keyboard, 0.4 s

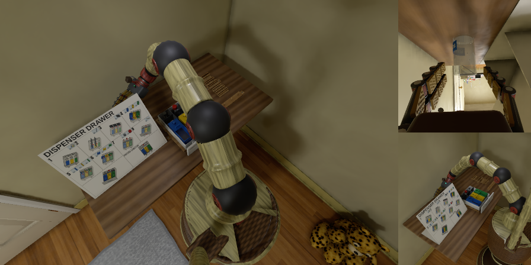R -407 774 560, -64 50 -59, 67 -1 -74, 77. Base. Camera 862, 0 87 48, 100 0 0

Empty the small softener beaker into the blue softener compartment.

> d9 r58 w8 z13
